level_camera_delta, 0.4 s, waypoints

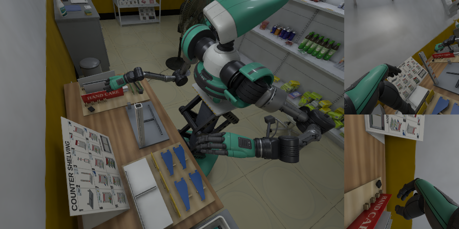R -337 677 780, -70 61 36, -57 -18 -80, 18, tips 15 30 125, 24 62 126, 7 63 126, -10 40 66, -22 39 60. L 186 485 287, -49 85 21, 86 51 -6, 96, tips 15 12 123, 21 -106 124, 4 -106 125, -13 -107 122, -28 -104 102. Base. Camera 1582, 7 75 66, 100 -9 0

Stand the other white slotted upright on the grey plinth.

R448499556475551490496t500502500i500498499m500498500r500500499l501500500 L500500500
